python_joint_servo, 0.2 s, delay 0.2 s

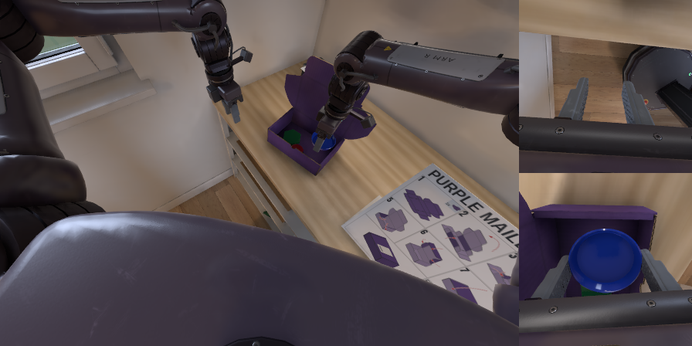R joints 100 15 -114 74 -72 15 80, 559 -87 119, -1 0 -100, -93 36 1, 79. L joints 115 42 -118 94 -72 21 -79, 523 216 191, 0 -11 -99, -64 -76 8, 40. Torso joints 738. Base. Camera 120 19 629, 45 12 -89, 26 -97 0
right.servo_j([1.749, 0.269, -1.992, 1.288, -1.259, 0.270, 1.396])
right.gripper.move(0.079)
left.servo_j([2.001, 0.740, -2.067, 1.649, -1.262, 0.360, -1.379])
left.gripper.move(0.040)
torso.move(0.738)
base.move(0.000, 0.000, 0.000)

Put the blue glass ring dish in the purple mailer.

right.servo_j([1.724, 0.217, -1.977, 1.197, -1.269, 0.271, 1.474])
right.gripper.move(0.078)
